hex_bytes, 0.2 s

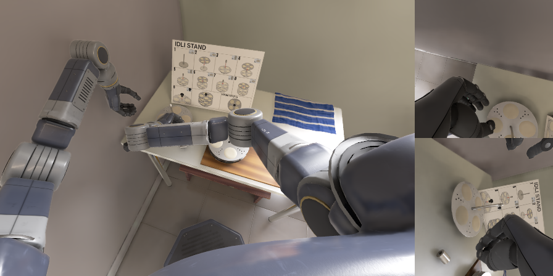R -123 602 408, 53 84 15, -22 -3 97, 0, tips 15 43 124, 21 52 126, 4 50 125, -13 51 122, -28 53 110. L -283 505 482, 52 76 39, 67 -64 37, 26, tips 15 -26 125, 21 -68 125, 4 -67 125, -13 -68 121, -28 -70 109. Base. Camera 710, 0 85 53, 100 0 0

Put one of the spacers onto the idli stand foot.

8207E883A7F87C2824FFD7F776281A80589181B7FE86280E8008448007F88438008017FD7FE800800800BAA800800800800800800800800800800800800800800800800800800
